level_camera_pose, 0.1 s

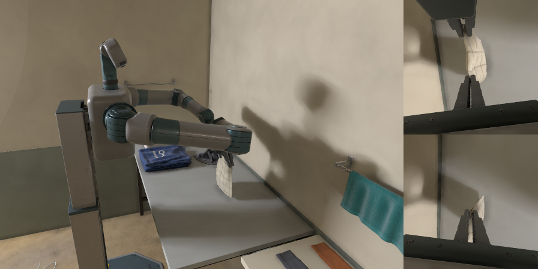R 171 669 1295, 29 93 20, -88 35 -32, 9. L 126 670 1408, 36 93 4, -86 35 -38, 4. Base. Camera 900, 1 36 93, 100 -2 0
R543667574529593520412535468009 L532667602536593504414535462004 B500500500

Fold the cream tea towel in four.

R534675570532592521413538469005 L523675598539592505415538462005
